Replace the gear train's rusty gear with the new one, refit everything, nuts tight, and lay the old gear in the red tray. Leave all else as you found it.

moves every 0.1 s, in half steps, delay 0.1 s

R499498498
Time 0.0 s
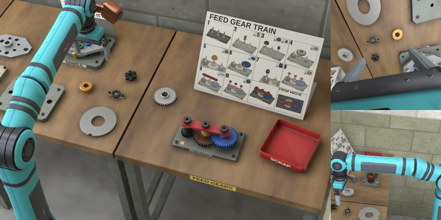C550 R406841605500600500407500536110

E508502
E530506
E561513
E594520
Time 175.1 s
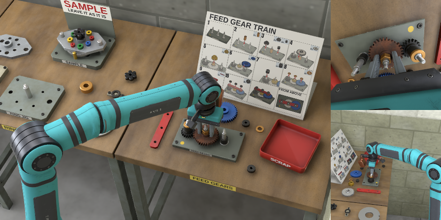C550 R504877539499600500406500535031

R497408499
R501408497
R516424496
R533444492
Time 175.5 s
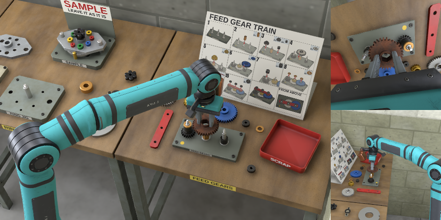C550 R504862538500600500406500535031

R563470487
R587484482
R607492479
R618494477
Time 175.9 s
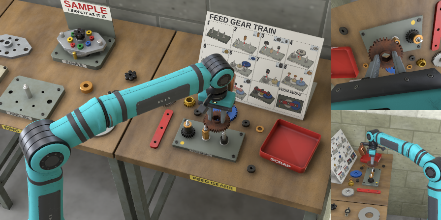C550 R515858536499600500406499535031

R621494476
R621496476
R621496476
R621496476
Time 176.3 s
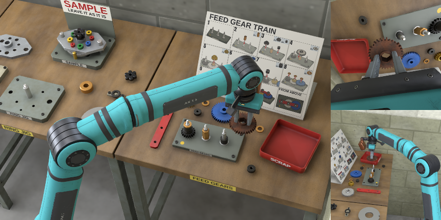C550 R537857532499600500406499535031

R623494475
R623496475
R619502477
R613514477
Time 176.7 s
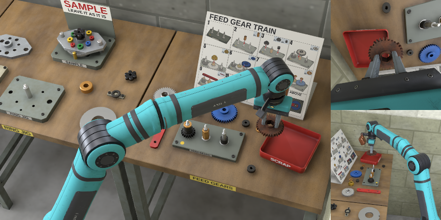C550 R559858528499600500406499535031

R589536482
R563554487
R531554493
R511540496
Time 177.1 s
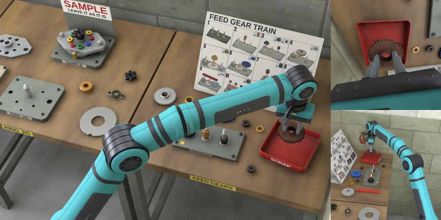C550 R574865526499600500406499535031

R499520498
R497504499
hold
hold
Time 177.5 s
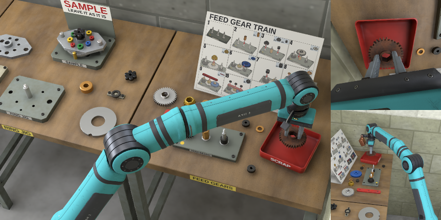C550 R575870525500600500406500535031

R497504499
R497516499
R497536499
R497550499
R497554499
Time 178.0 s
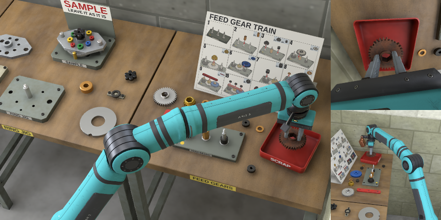C550 R575873525500600500406500535031

R497546499
R497530499
R497518499
R497508499
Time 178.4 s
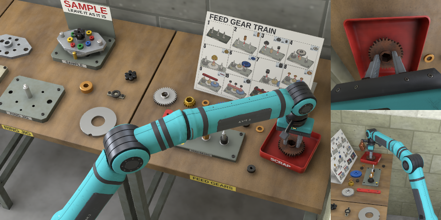C550 R575882525500600500406500535031

hold
R497498499
hold
hold
R497494499
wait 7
R497496499500500500513
hold
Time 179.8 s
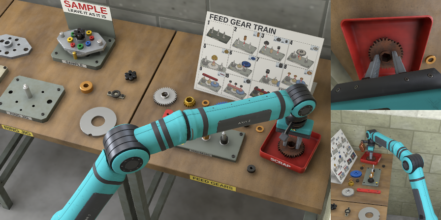C550 R575884525500600500406500535031

hold
hold
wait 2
R497486499
R497470499
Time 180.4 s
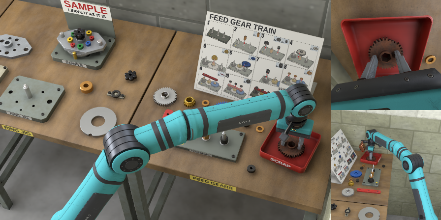C550 R575884525500600500406500535044

R497438499
R496412500
R488394507
R471392515
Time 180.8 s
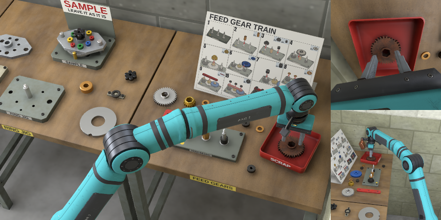C550 R575875525500600500406500535044

R442412532
R412440550
R390466565
R381484570
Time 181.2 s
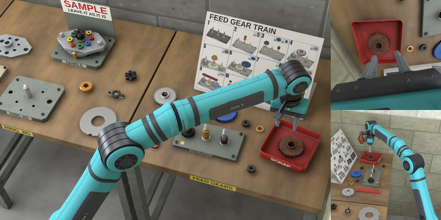C550 R567860530500600500406500535044

R377494571
R377496571
R375496572
R375496572
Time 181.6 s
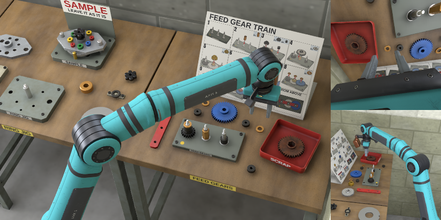C550 R547859543500600499406500535044

R375496572502500499500
R377496571
R377496571
R377496571
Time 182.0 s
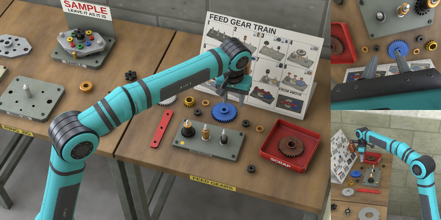C550 R525859556500600500406500535044

R375496572
R375496570
R377496571
R377498571
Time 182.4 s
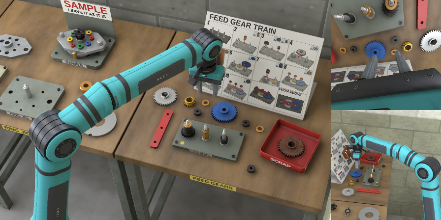C550 R504858568501600500406501535044

R377496571
R377502571
R382516567
R393542561
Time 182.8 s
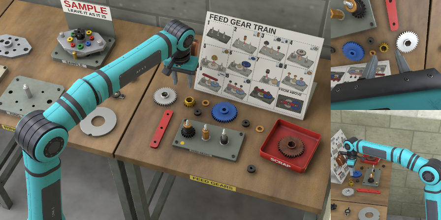C550 R483859581501600500406501535044

R419570547
R449590530
R475582514
R489560504
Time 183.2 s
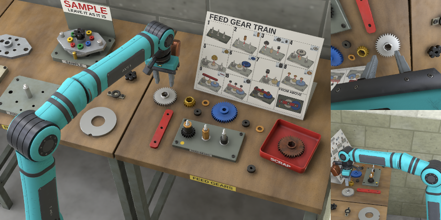C550 R468869590500600500406501535044

R496530500
hold
R499502498
hold
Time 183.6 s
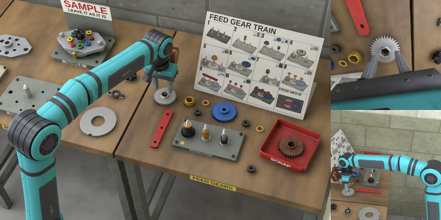C550 R467877591500600500406500535044

hold
R499512498
R501526497
R501538497
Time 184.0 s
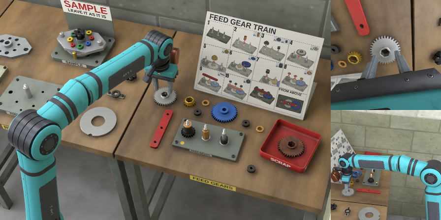C550 R467879591500600500406500535044

R501536497
R499524498
hold
hold
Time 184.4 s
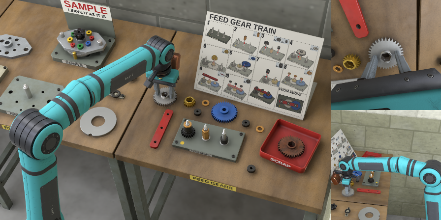C550 R468885591500600500406500535044

R497498499
hold
R497498499500500500478
hold
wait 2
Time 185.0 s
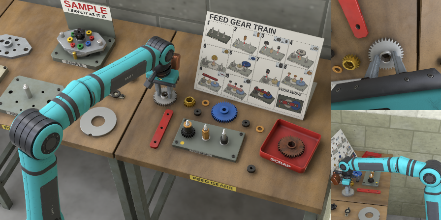C550 R468885590500600500406500535032

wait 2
R497484499500496500500
R497470499500492500500
R499438498500488500500
R499410496500484500500
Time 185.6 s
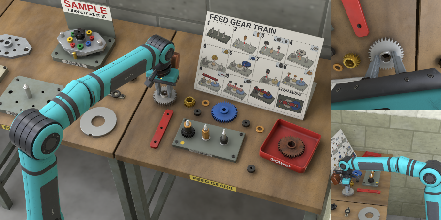C550 R468883591500600500405500532032

R506386487500482500500
R515380474500480500500
R533398447500480500500
R551424422500480500500
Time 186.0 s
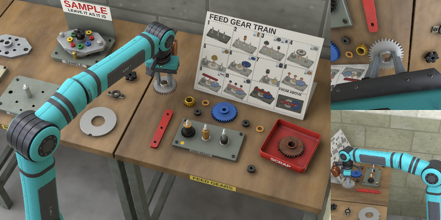C550 R469865588500600500402500522032

R564456403500480498500
R571478394500480498500
R571492391500480498500
R572496389500480500500
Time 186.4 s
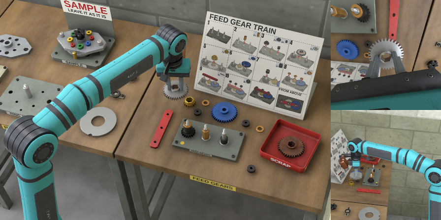C550 R481858572500600500400500509032

R574496390500480500500
R573496390500480500500
R570496395498480500500
R565496401498480498500
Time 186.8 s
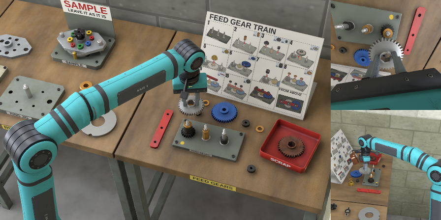C550 R494858553499600501400500497032

R554504418498484498500
R539516439500488498500
R522534464500492500500
R508546485
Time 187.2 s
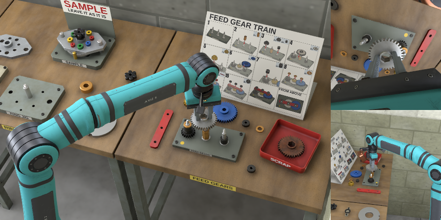C550 R503860540500600500401500488032

R501544496
R498532500
R498516500
R498504498
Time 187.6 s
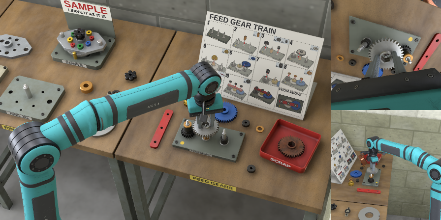C550 R504868539500600500401500487032

hold
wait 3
R496496499
hold
R496500499
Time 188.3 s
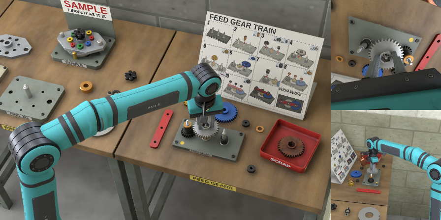C550 R504868538500600500401500487032

R496504499
R496508499
R498508500
R498508500
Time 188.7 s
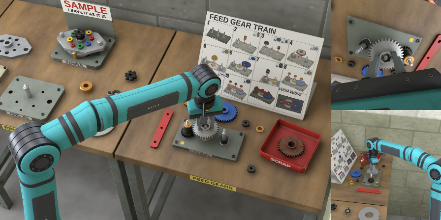C550 R503870539500600500401500487032

R498508500
R496508499
R496508499
R498508500
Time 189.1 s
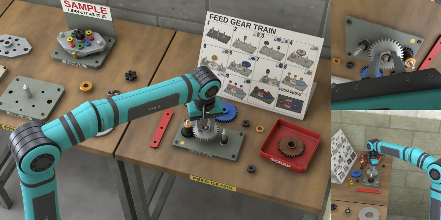C550 R504872539500600500401500487032

R498508500
R498508500
R496508499
R496508499
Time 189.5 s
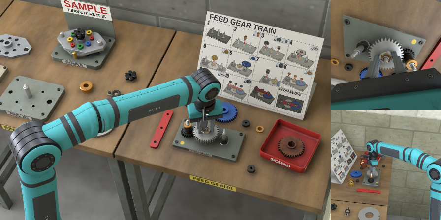C550 R504875539500600500401500487032

R496508499
R498506500
R498506500
R498508500
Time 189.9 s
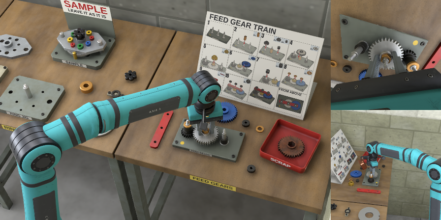C550 R503877539500600500401500487032

R498508500
R498508500
R496506499
R496504499
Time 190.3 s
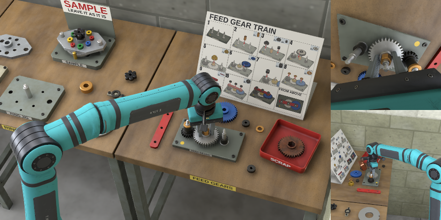C550 R504879539500600500401500487032

hold
hold
R498494500
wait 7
R498496500500500500512
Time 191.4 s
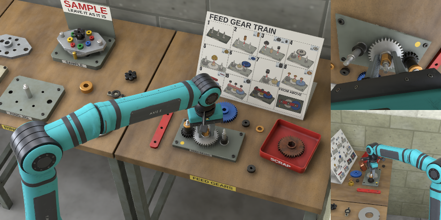C550 R503880539500600500401500487032

hold
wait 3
R496498497
hold
hold
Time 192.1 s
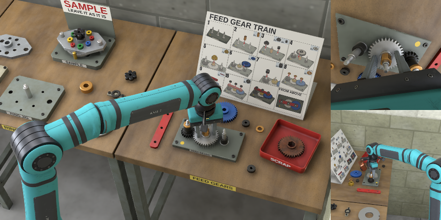C550 R504880539500600500401500487044

hold
R498482500
R498464500
R498430500
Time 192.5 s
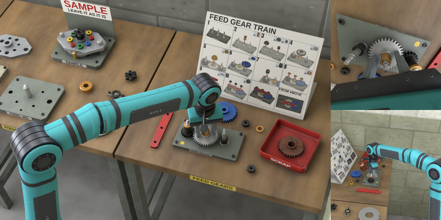C550 R503879539500600500401500487044

R498408502
R492412517500506498500
R484434540500512500500
R477464574500522500500
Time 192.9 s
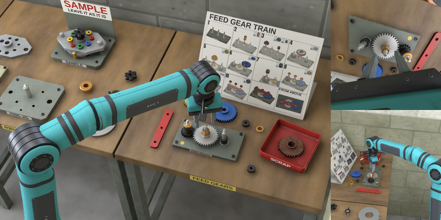C550 R503865540500600500401500488044

R469484601500526500500
R461494622500530500500
R456498631500532500500
R456508633500532500500
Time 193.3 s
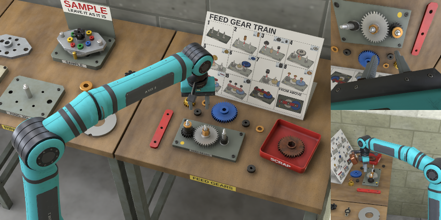C550 R498862558500600500400500504044

R458522625502532500500
R468550600502532500500
R476572573502530500500
R486574540502526500500
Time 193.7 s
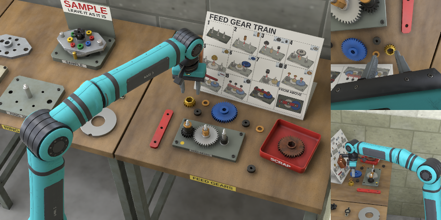C550 R492868578500600499403500524044

R493556519502522499500
R495528504
hold
R497502499
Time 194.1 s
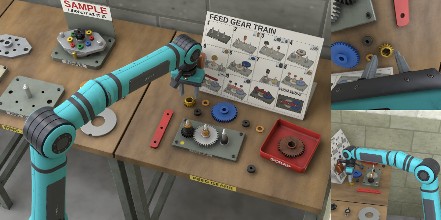C550 R491877582500600500406500535044

hold
hold
R497512499
R497526499
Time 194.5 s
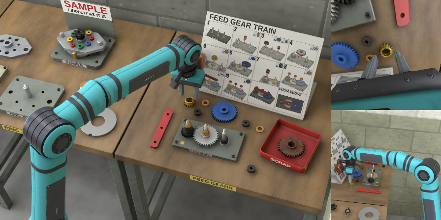C550 R491878582500600500406500535044

R497536499
R497534499
R497522499
hold
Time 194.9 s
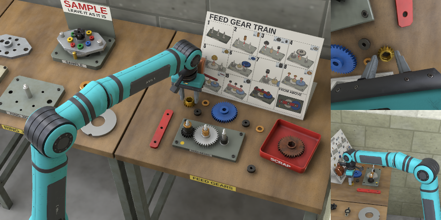C550 R490884582500600500406500535044

hold
hold
R497498499500500500478
hold
hold
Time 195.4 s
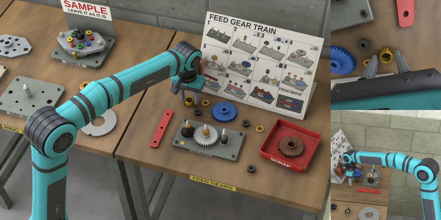C550 R490885582500600500406500535033

hold
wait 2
R497484499
R497466499
R497432499
